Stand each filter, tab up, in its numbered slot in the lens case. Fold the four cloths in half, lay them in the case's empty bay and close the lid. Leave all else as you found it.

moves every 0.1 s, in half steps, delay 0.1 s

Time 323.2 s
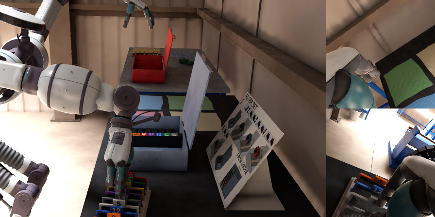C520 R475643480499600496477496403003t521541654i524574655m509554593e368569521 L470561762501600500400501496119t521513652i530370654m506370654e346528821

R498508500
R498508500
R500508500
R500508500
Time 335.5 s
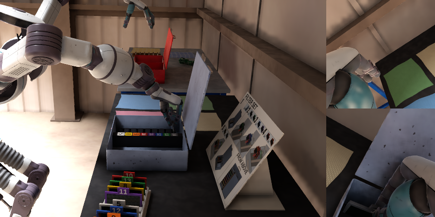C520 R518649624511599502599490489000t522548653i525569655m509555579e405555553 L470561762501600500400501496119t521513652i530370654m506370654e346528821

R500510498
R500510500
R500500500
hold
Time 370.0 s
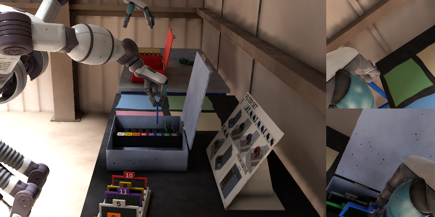C520 R501623615507600500598493483000t522548653i526568655m509556578e385545542 L470561762501600501400501496119t521513652i530370654m506370654e346528821

R505518539502492500500
R505522527
R502526514
R501530508e514516500
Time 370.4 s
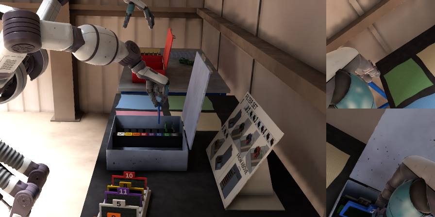C520 R502628623507600501599493487000t522548653i525568655m509556578e391544547 L470561762501600501400501496119t521513652i530370654m506370654e346528821

R500532504
R500532502
R500532500
R500532500
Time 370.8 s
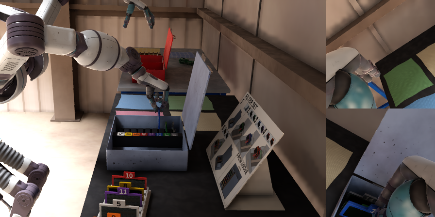C520 R502635623507600501599493487000t522548653i525568655m509556578e394547547 L470561762501600500400501496119t521513652i530370654m506370654e346528821

R500532500
R500528500
R500520500
hold
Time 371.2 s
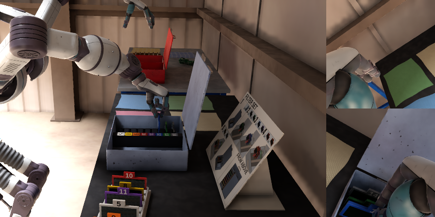C520 R502640623507600501599493487000t522548653i525568655m509556578e395549547 L470562762501600500400501496119t521513652i530370654m506370654e346528821

R498502500
hold
R500500500
hold
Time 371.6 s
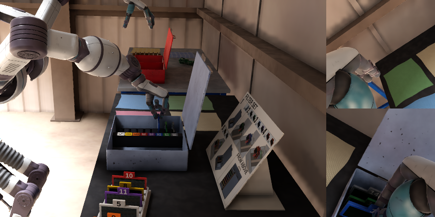C520 R502641623507600501599493487000t522548653i525568655m509556578e395549547 L470561762501600500400501496119t521513652i530370654m506370654e346528821

hold
R500502500
R500506498500502498500
R502508498
R502510498500502500500
R502510498500502500500
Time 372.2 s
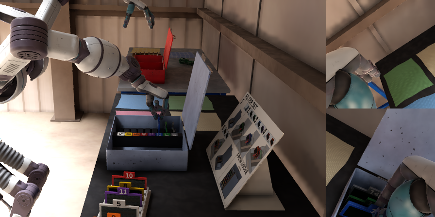C520 R502642623508600501599492486000t522548653i525568655m509556578e396550547 L470561762501600500400501496119t521513652i530370654m506370654e346528821

R500512498
R500510498
R500510500
R500510500
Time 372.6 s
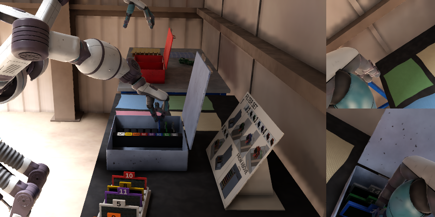C520 R503644622508600501599492486000t522548653i525568655m509556578e397551547 L470561762501600500400501496119t521513652i530370654m506370654e346528821

R500510500
R500510500
R500510500
R500512500
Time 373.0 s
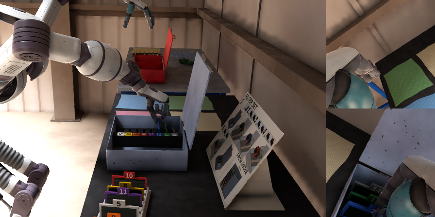C520 R503647623508600501599492486000t522548653i525568655m509556578e398551547 L470561762501600500400501496119t521513652i530370654m506370654e346528821

R500512500
R500512500
R500510500
R500510500
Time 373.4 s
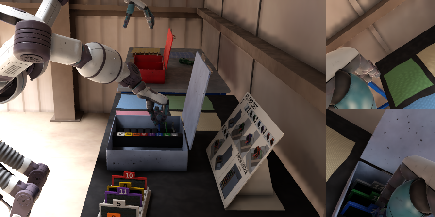C520 R503649623508600501599492486000t522548653i525568655m509556578e398552548 L470561762501600500400501496119t521513652i530370654m506370654e346528821

R500510500
R500508500
R500500500
hold
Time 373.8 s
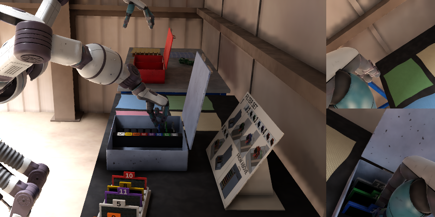C520 R503650623508600501599492486000t522548653i525568655m509556578e399552548 L469561762501600500400501496119t521513652i530370654m506370654e346528821

hold
hold
hold
hold
Rt503509497i501491497
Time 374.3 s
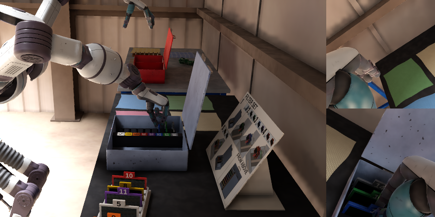C520 R503650623508600501599492486000t522546653i525569655m509556578e399552548 L470561762501600500400501496119t521513652i530370654m506370654e346528821

Rt500499500i500499500
Ri500501500
hold
Rt501500500i500501500
Rt501499500
Rt501496500i500504500
hold
Rt500498500m500500502
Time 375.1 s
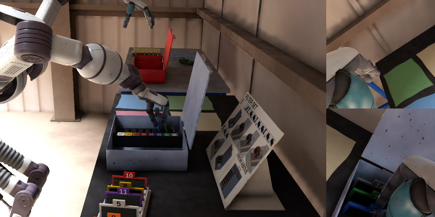C520 R503650623508600501599492486001t523543653i525573655m509556578e399552548 L470561762501600500400501496119t521513652i530370654m506370654e346528821

Rt499499500i499501500m500499507
hold
Rm500499506
hold
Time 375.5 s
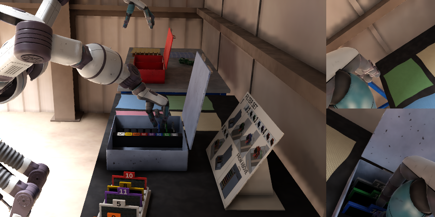C520 R503650623508600501599492486002t522542653i524574655m509555585e399552548 L470561762501600500400501496119t521513652i530370654m506370654e346528821

Rm500500503
Rm500500503
R498494500m500500505
R498484500
R498476500m500500503
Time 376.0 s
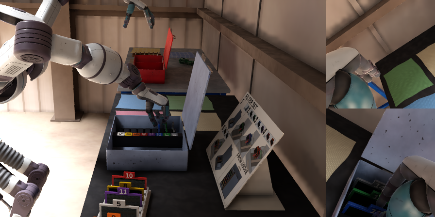C520 R503648623508600501599492486001t522542653i524574655m509554592e398552547 L470562762501600500400501496119t521513652i530370654m506370654e346528821

R498472500
R498468500
R498462500
R495454493
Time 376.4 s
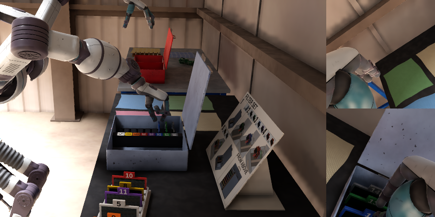C520 R502642622508600501599492486001t522542653i524574655m509554593e395549547 L470561762501600500400501496119t521513652i530370654m506370654e346528821

R492444483
R489446471500504500500e466490480
R489464458500514500500e470498478
R489482442500522502500
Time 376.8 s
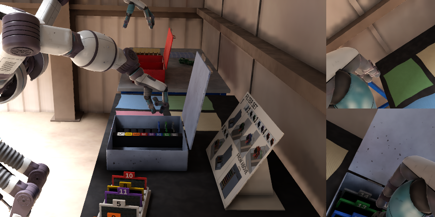C520 R500632617508600500598492482001t522542653i524574655m509554593e389546544 L469561762501600500400501496119t521513652i530370654m506370654e346528821

R488492430500528502500
R488496420500530502500
R486496414500530500500
R485498410500530500500e466516468
